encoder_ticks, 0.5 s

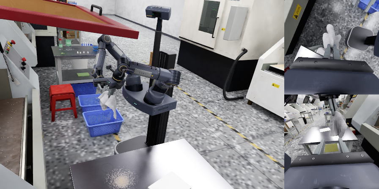R joints 11 40 24 112 81 43 -147, 460 61 1053, 17 97 -17, 99 -17 0, 46. L joints 50 43 84 78 -46 87 -52, 517 249 1111, 14 -35 -93, -97 -23 -6, 7. Torso joints 524. Camera 1095 1296 1686, -56 -71 -43, -81 58 9
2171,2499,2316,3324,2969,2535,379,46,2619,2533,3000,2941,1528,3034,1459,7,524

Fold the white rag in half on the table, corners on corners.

2179,2563,2341,3332,3042,2538,267,46,2569,2600,3010,2845,1531,3138,1212,5,524
